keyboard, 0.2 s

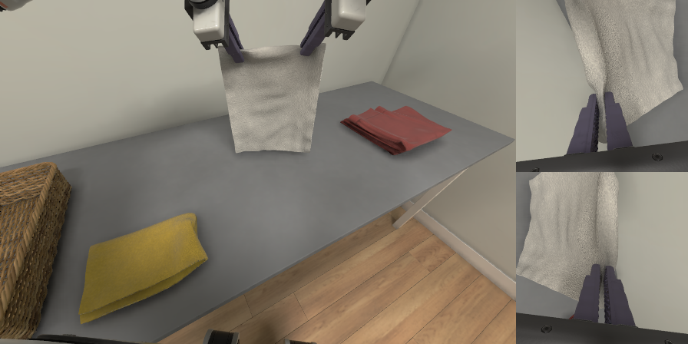R 118 110 530, -19 71 68, 2 -69 72, 7. L -49 126 536, 22 70 68, -2 70 -72, 10. Base. Head 6 46. Camera 1234, 0 72 70, 100 0 0

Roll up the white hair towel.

R> d1 r3 w13 i2 x1 L> r3 w14 i2 l1 x2
